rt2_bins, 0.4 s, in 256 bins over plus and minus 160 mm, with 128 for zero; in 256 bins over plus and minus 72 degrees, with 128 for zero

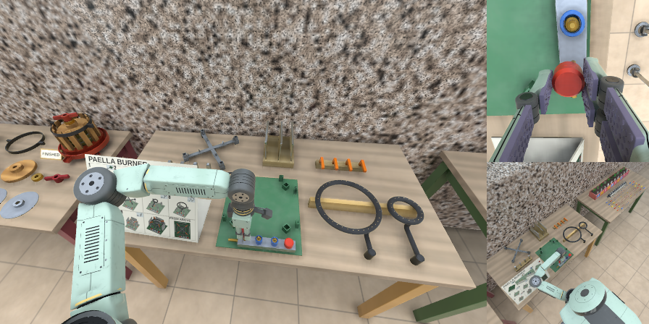R 595 -209 95, 1 0 -100, -100 2 -1, 30. Base. Camera 255 -278 785, 68 13 -72, 15 -99 -3

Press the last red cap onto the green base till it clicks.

0 124 128 118 128 128 128 255 128 128 128
